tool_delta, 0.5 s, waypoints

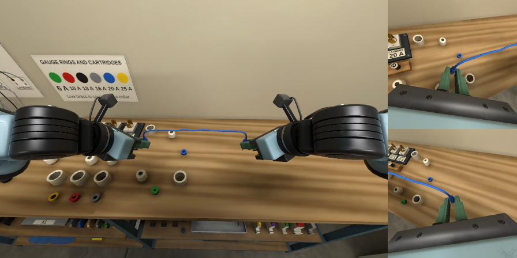R 159 298 264, -33 75 57, 87 1 50, 12. L -152 297 268, 35 74 58, 86 -1 -51, 12. Base. Head 0 42. Camera 472, 0 67 74, 100 0 0

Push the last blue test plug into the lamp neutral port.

R500500500500500500488 L500500500500500500488 B501541499 E500500
